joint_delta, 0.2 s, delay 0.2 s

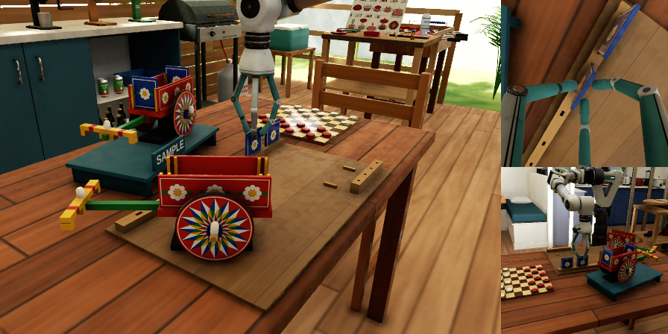R joints 94 47 -112 56 -78 74 3, 657 -385 79, -1 1 -100, -100 -8 1, 25, tips 0 -19 199, 17 10 199, -16 10 199. Torso joints 336. Base. Camera 75 372 410, 56 -72 -41, -78 -62 2

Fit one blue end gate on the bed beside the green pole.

R500500500501500500500489t500506500i496497500m506496500 B500500500
